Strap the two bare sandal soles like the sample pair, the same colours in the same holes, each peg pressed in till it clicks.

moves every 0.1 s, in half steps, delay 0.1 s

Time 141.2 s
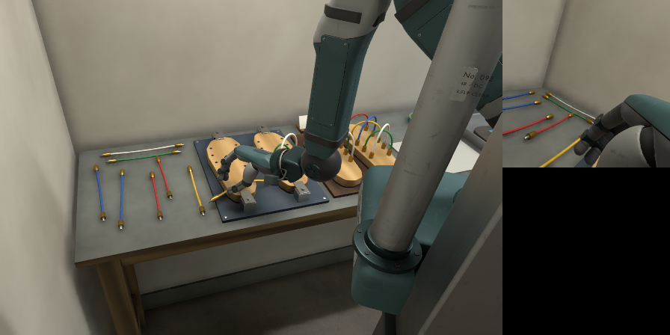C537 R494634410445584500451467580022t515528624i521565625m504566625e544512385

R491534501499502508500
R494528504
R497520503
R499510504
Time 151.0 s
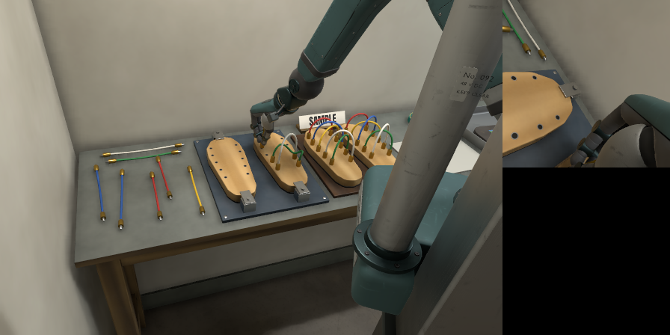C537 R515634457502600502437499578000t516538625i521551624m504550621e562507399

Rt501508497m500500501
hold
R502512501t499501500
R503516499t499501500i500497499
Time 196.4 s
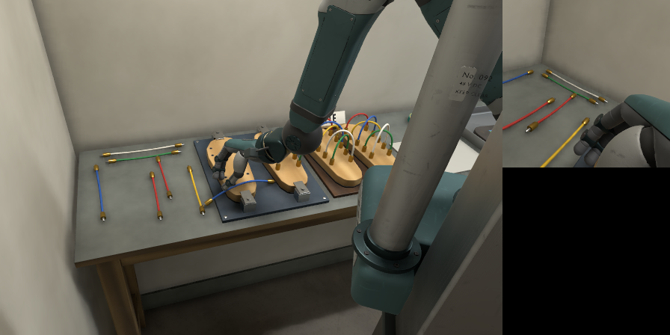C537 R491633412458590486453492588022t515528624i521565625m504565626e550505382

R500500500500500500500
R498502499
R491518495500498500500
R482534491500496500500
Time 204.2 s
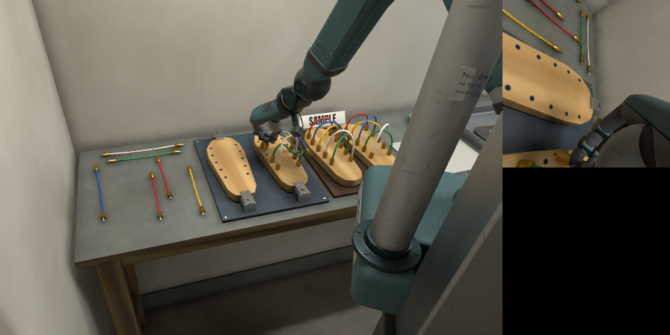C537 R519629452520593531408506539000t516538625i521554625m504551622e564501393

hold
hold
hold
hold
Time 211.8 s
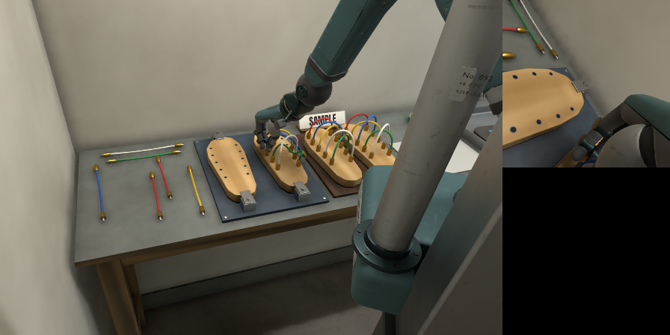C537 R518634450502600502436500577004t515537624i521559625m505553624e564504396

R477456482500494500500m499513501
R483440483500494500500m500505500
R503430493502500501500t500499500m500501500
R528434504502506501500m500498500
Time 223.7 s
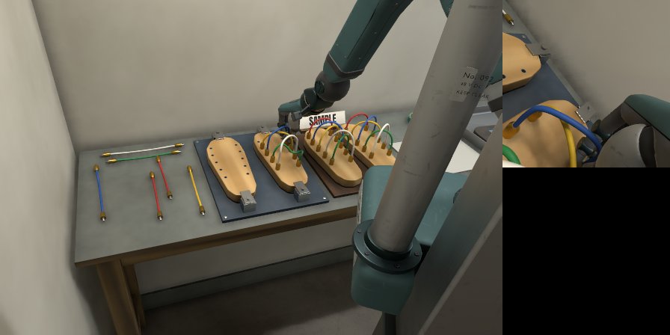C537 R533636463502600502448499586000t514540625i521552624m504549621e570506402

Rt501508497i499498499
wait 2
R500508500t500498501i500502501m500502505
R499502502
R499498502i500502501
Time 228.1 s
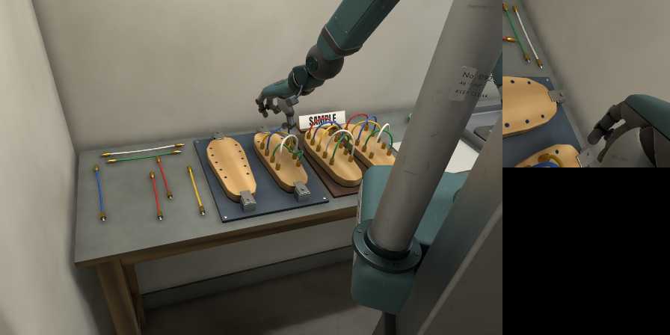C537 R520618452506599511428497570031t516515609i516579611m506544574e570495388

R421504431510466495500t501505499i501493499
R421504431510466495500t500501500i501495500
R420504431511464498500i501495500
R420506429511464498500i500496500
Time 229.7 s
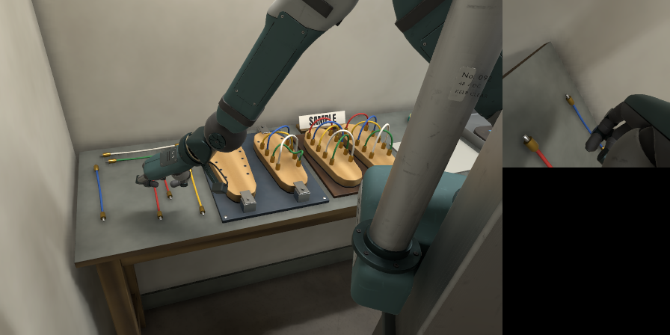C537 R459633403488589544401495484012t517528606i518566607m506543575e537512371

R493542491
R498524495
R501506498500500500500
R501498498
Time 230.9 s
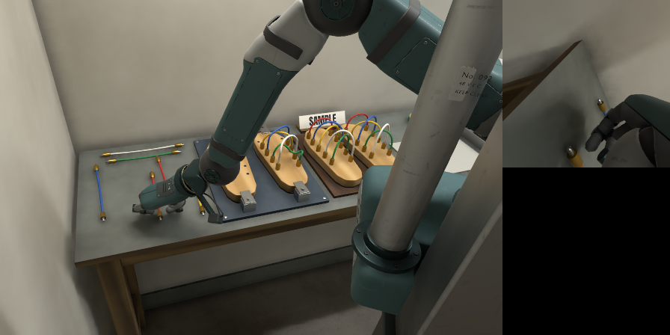C537 R457649400486588545402495480013t517527606i518566607m506543575e529524373

hold
R502504501
Rt501500501
hold
Rt501504501i500495500
hold
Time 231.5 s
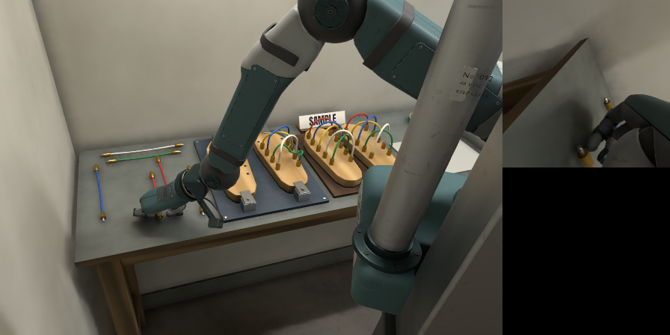C537 R457651400486588545402495480012t517528605i518566607m506543575e528526373

Rt501504501
Ri501495500
hold
Ri501495500
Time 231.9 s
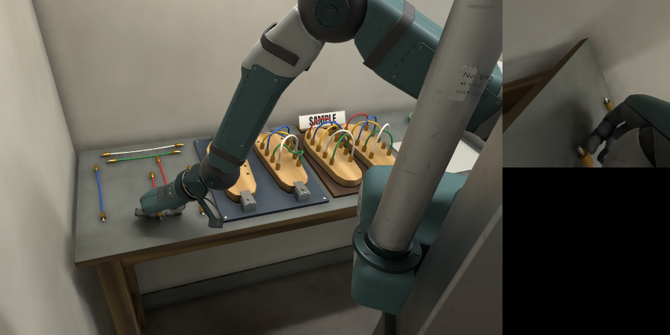C537 R457651400486588545402495480007t517531606i518561608m506543575e528526373

Rt500497500i500495500
Rt501497500
Ri500496500
Ri501496501
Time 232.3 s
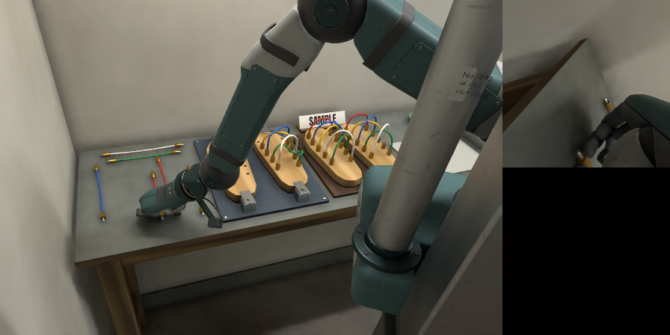C537 R456651400486588545402494480005t517530606i519556607m506543575e528526373

Ri500496501
Rt500500501i500499500m500500499
Rt500503499i500499498m500500498
Rt501506498i501497497m500500497
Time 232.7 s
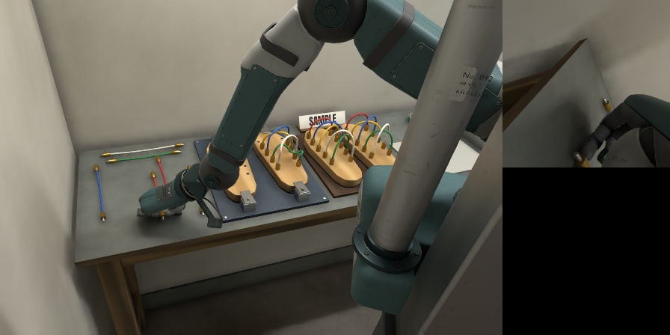C537 R456651400486588545402494480005t517529606i519554608m506543575e528526373

Rm500500497
Ri501495498m500500497
Rm500500497
Rt500502499m500500497
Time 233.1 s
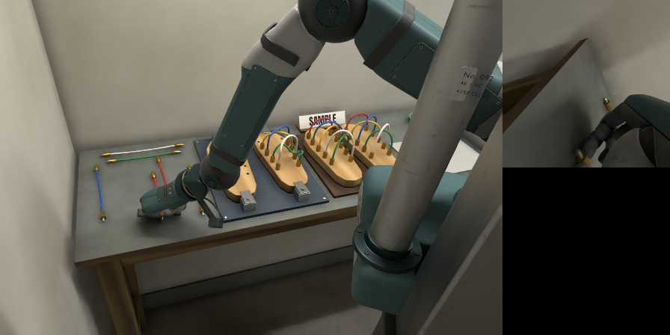C537 R457651400486588545402494480002t518533606i519555607m506544571e528526373

hold
R500502500m500500497
R500496500
R499488502m500500497
R499482502t500501498m500500497
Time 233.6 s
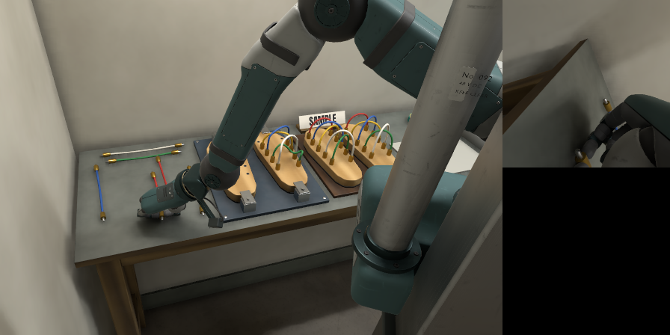C537 R457651400486588545402495480002t518533606i519555608m506544566e528525373

R502482501t500500499i501496498
Rt500499499m500501499
Ri500497498m500501501
Rm500500502
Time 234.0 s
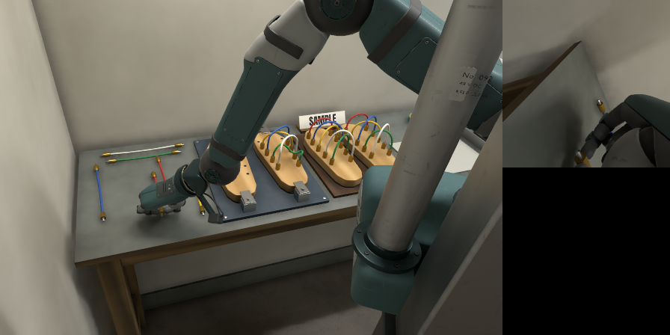C537 R457648400486588545402495480003t518532606i519555608m506544564e530523372

Rm500500503
R500496500t500502500
R500482500t500503499i501496498m500501500
R500462500i501495498m500501498
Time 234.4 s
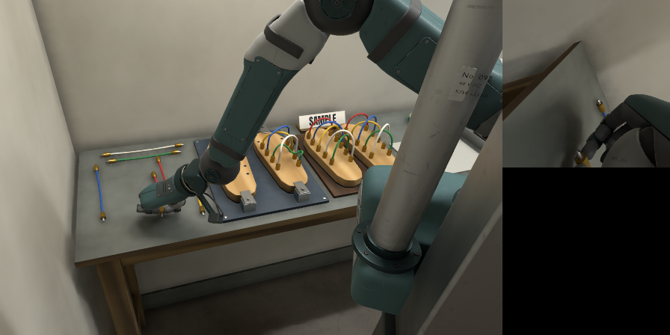C537 R457648400486588545402495480003t518532606i519555608m506544567e530523372

R500438500t500504498i501494497m500500497
R502420501m500500497
R507406503497502497500
R514398508492508493500
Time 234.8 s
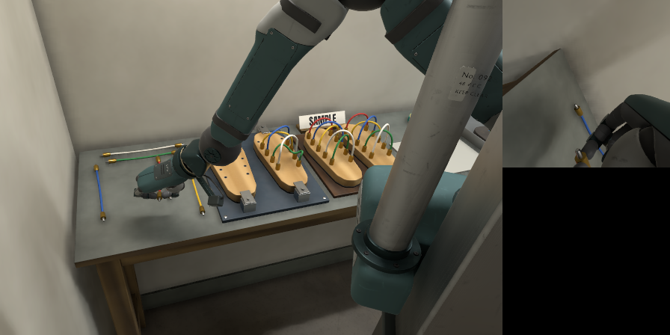C537 R457634400486588545402495480002t518533607i519555608m506545563e535514371

R524406511484514485500i501492496
R531420514479520481500t500504497i502491495
R532438517477524481500t499505496
R533454519477524481500t499507496i502489494
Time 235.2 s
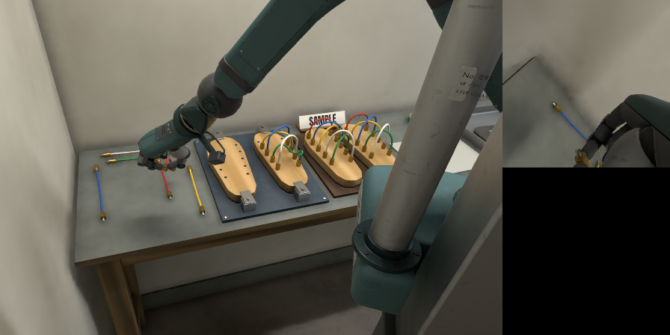C537 R462616402499594535400503491002t518533607i519555609m506545563e546501368

R534470517478526479500t499506496i501490494
R534482517478526479500t500504497i501491495
R532492517480526479500t500503497i501492495
R532498517480526479500t500502497i502493495
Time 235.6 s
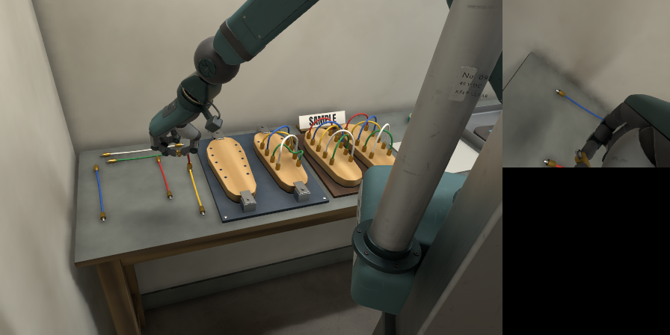C537 R470611404518597518402517508002t518533607i519555609m506545563e551498369

R533500515482526480500
R533500515482526480500
R533500515482528480500
R532502517483528478500
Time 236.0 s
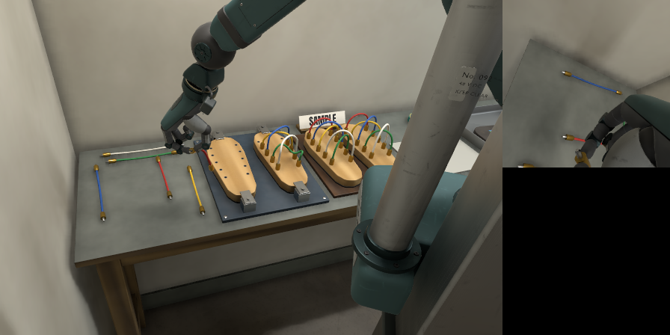C537 R477610406533594501408532523002t518533606i520555608m506545563e551499372

R534502517484528479500
R534500517484528479500
R535500515486528480500
R537500514486528480500
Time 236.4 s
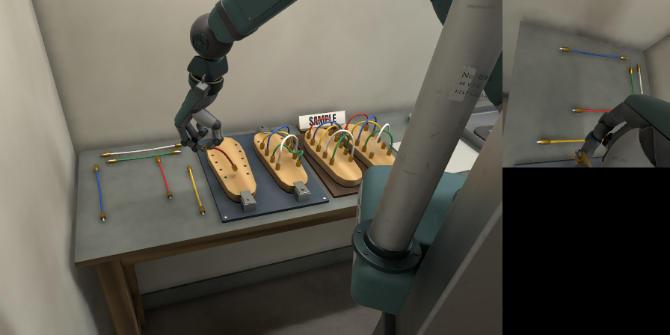C537 R485610409545587482420548536002t518533606i520555608m506545563e550501375

R537500516486530480500
R538500517487530478500
R538502517487530478500i500493496
R537504516489528479500
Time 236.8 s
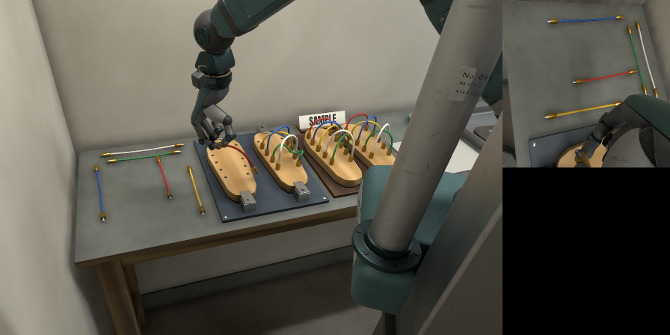C537 R493610411551578463437563546002t518533606i520555608m506545563e550503380

R528522511489526479500
R516546504491522479500
R491572495494510487500
R469586486498498495500
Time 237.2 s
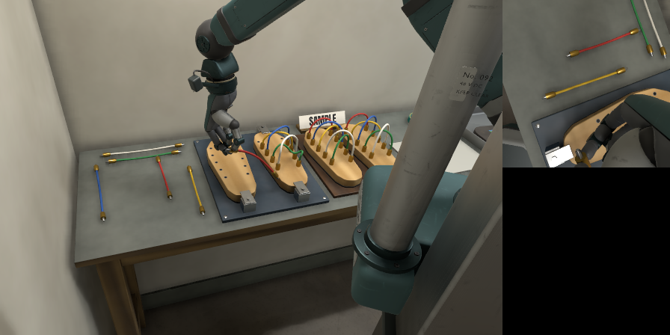C537 R498616413554567448456574550002t518533606i519555608m506545563e547509385

R460590480501492498500t500503498
R462586481500492500500t500505497i502491495
R471574487t500506497
R478564490501496503500t499507496i502489494
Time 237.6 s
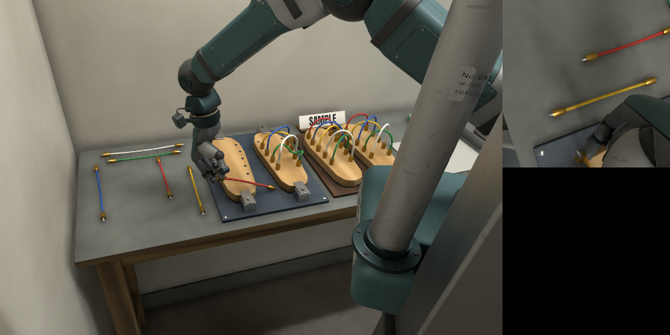C537 R490634409557565450455576547002t518533607i519555609m506545563e537522387

R483550494t499506496i501490494
R489540496500498500500t499502498i500493496
R494522498500498500500
Rt500503497i502492495
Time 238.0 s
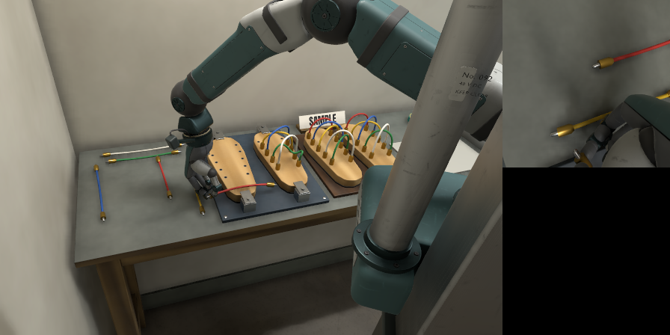C537 R487644408558565451454576546002t518533607i519555609m506545563e532531388

R500500500t500505497i502491495
Rt499504497i501492496
Rt499502498i501494497
hold
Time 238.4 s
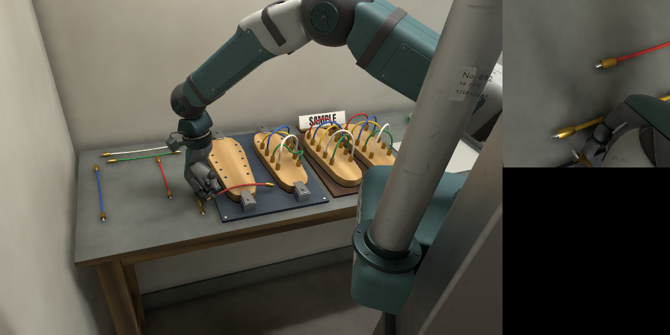C537 R487645408558566452453575546002t518533607i519554608m506545563e532532388

Rt499502498i501495497
Rt500501499i500498499
Rt500499500i499501500
Rt500497500i499503500
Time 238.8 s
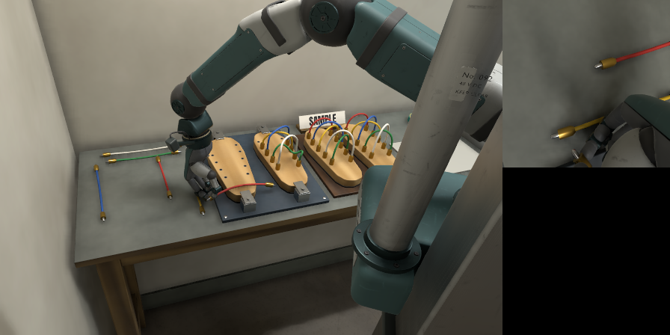C537 R487645408558566452453575546002t518533607i519555609m506545563e532532388

Rt499494501i499505499
Rt499491500i499512499m500499505
Rt499496499i499509499m500498507
Rt500501499m500498508
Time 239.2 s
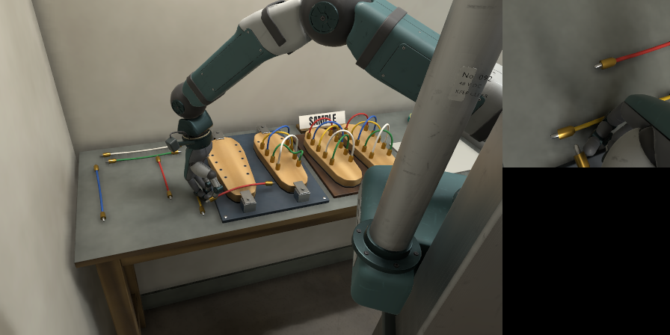C537 R487645408558566452453575546013t518525607i518563608m506544565e532532388

R500498500i500501500m500500506
R497488503m500501504
R493474506m500501503
R493456506
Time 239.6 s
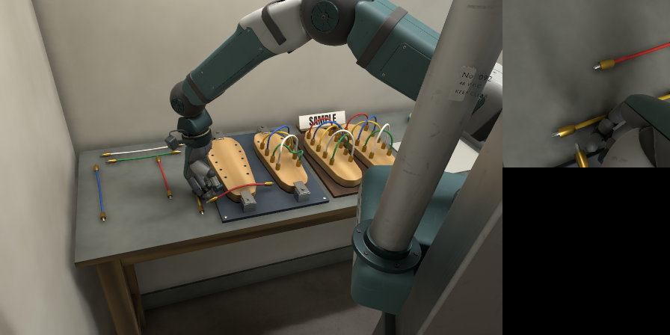C537 R486643408558566452453575546012t518528607i518566608m506543573e532532388

R497442503
R503428497
R509424493
R509448493
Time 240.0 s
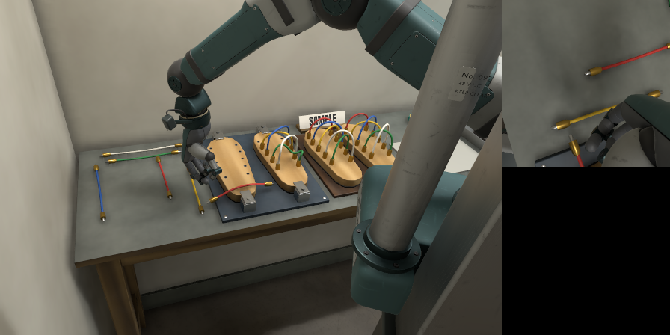C537 R486630408558566452453575546012t518528607i518566608m506544574e535525386

R505480498500500500500
R500498500
hold
hold
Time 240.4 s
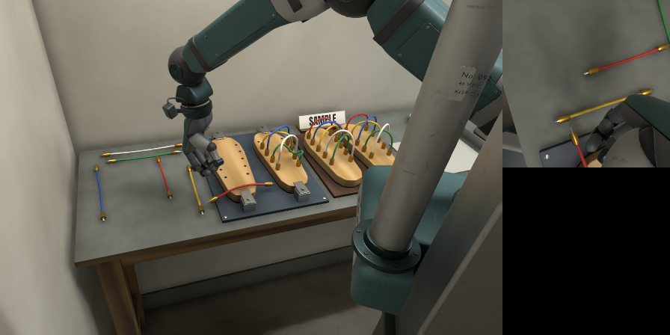C537 R487626408558566452453575546012t518528607i518566608m506544574e537520385

Rt500498504i499504506m500500504
Rt500487513i499516515m499505522
Rt501473518i501530517m498528544
Rt498467512i503533509m497552544
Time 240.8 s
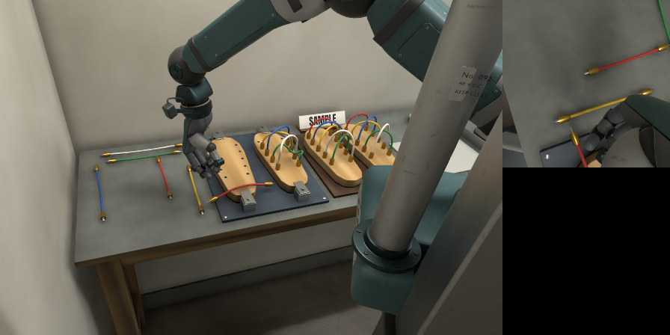C537 R487626408558566452453575546025t518521615i516577619m507544588e537521385

Rt498473504i505522501m497552528
Rt497486499i504510498m501538508
Rt498493498m501519500
Rt499497499m501509500
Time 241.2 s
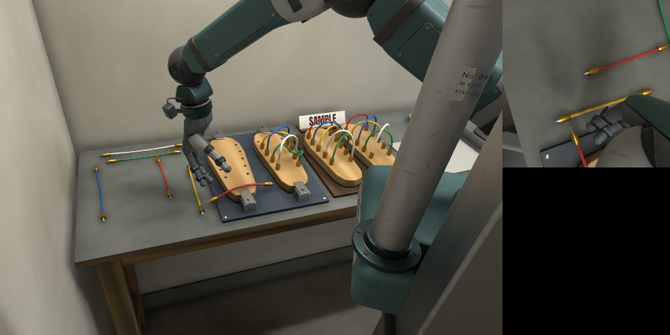C537 R487626408558566452453575546096t516490624i521605624m503601625e537521385

hold
R502500501504502506500t500515501i500484501m500487500
R506500500511508517500t500517502i500483502m500488500
R513500501518512526500t500515501i500485501m500489500
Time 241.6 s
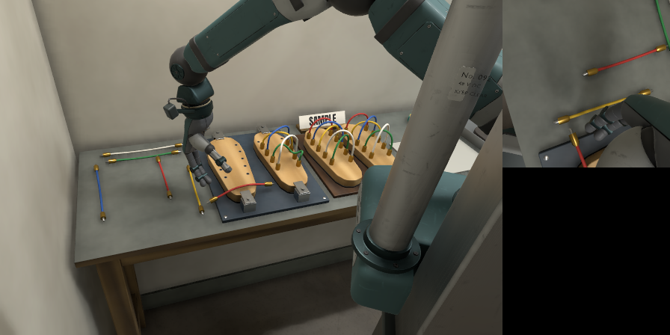C537 R487626408555568453451573548088t515496624i521597625m504600626e537520385

R515500499518514531500t500511500i500488500m500488500
R513502501519514533500t500511500i500489500m500488500
R513502501518514532500t500512500i500489500m500488500
R513502501518512532500t500511500i500488500m500488500
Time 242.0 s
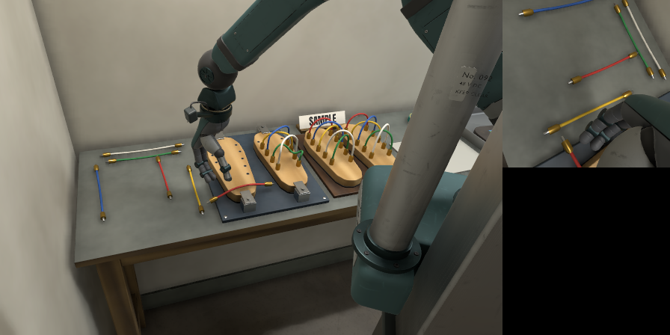C537 R489627408534584459443554562057t515511625i521581626m504585625e545509381

R513504501518512532500t500509500i500488500m500488500
R513504501517514534500t500509500i500492500m500488500
R513504501515514534500t500509500i500494500m500489500
R513504501515512534500t500504500m500494500
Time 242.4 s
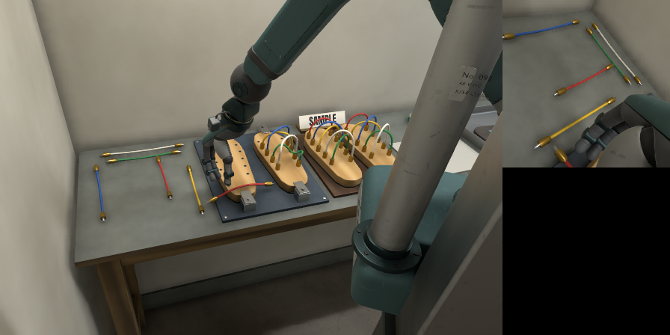C537 R490628409509594467439531573032t515523625i521568626m504571626e551501378

R513506501515512534500t500504500m500496500
R513506501514512535500t500503499i500496499m500498499
R513508501514512535500t500502500i500499500m500499500
R513508501514510535500
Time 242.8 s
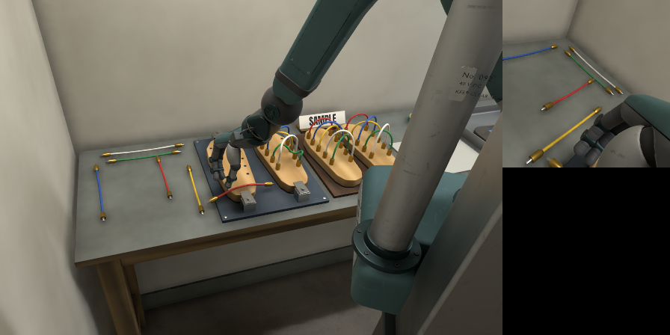C537 R492629409484596478441508581022t515528624i521564625m504565625e554499377

R513508501514510535500
R511508500512510535500
R511508500512510537500
R511508500512510537500
